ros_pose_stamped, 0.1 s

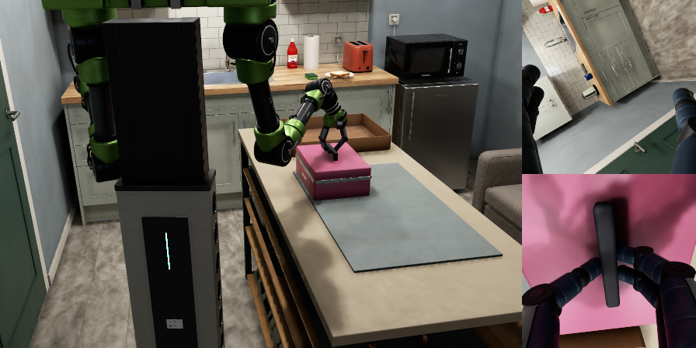R 483 -484 148, 0 7 -100, -22 97 6, 9, tips 0 -13 144, 12 13 146, -12 13 146. L 499 351 307, 89 -10 -45, -36 45 -82, 126, tips 0 75 145, 12 -74 147, -12 -74 147. Base. Camera -1432 -331 827, 92 5 -38, 5 -100 -2
right_pose: {position: {x: 0.4826, y: -0.4845, z: 0.1477}, orientation: {x: -0.111, y: 0.993, z: 0.033, w: 0.003}}
right_gripper: {position: 0.0092}
right_thumb: {thumb_x: 0.0000, thumb_y: -0.0134, thumb_z: 0.1441}
right_index: {index_x: 0.0115, index_y: 0.0130, index_z: 0.1462}
right_middle: {middle_x: -0.0115, middle_y: 0.0129, middle_z: 0.1465}
left_pose: {position: {x: 0.4986, y: 0.3513, z: 0.3070}, orientation: {x: -0.424, y: 0.739, z: -0.310, w: 0.423}}
left_gripper: {position: 0.1261}
left_thumb: {thumb_x: 0.0000, thumb_y: 0.0752, thumb_z: 0.1454}
left_index: {index_x: 0.0115, index_y: -0.0741, index_z: 0.1465}
left_middle: {middle_x: -0.0115, middle_y: -0.0741, middle_z: 0.1465}
base: {forward: 0.0000, left: 0.0000, turn_left: 0.000}

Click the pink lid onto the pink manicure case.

right_pose: {position: {x: 0.4819, y: -0.4836, z: 0.1316}, orientation: {x: -0.111, y: 0.993, z: 0.035, w: 0.001}}
right_gripper: {position: 0.0000}
right_thumb: {thumb_x: 0.0000, thumb_y: 0.0127, thumb_z: 0.1302}
right_index: {index_x: 0.0115, index_y: -0.0110, index_z: 0.1343}
right_middle: {middle_x: -0.0115, middle_y: -0.0129, middle_z: 0.1337}
left_pose: {position: {x: 0.4993, y: 0.3517, z: 0.3065}, orientation: {x: -0.423, y: 0.739, z: -0.309, w: 0.424}}
